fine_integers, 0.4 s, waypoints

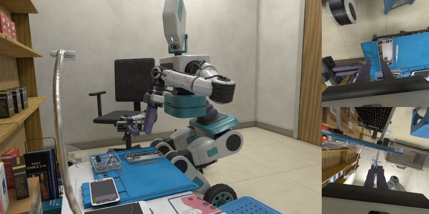R 386 208 80, 0 100 0, -99 0 -10, 9. L 351 280 104, 27 0 -96, 0 100 0, 34. Camera 631 1286 373, -32 -93 -16, -94 33 -3
38638,20771,8011,-12548,11389,11291,907,35114,27955,10426,-7,28662,-53,3438

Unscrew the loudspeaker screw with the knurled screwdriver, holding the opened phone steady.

38707,20762,8032,-12529,11423,11313,0,34849,27135,10970,8,28686,-98,3438
